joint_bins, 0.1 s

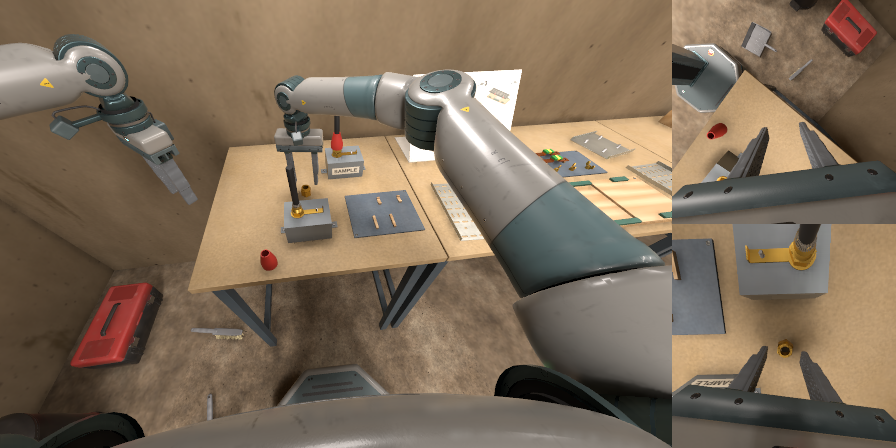R joints 96 1 -105 57 -77 81 -118, 723 41 63, 0 -1 -100, 13 99 -1, 60. L joints 110 55 -103 108 -78 90 -168, 570 328 171, 0 0 -100, 63 77 0, 56. Torso joints 684. Camera 134 -5 543, 63 -6 -77, -9 -100 0

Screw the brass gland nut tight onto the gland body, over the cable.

128 128 128 128 128 128 127 119 128 128 128 128 128 128 128 112 128
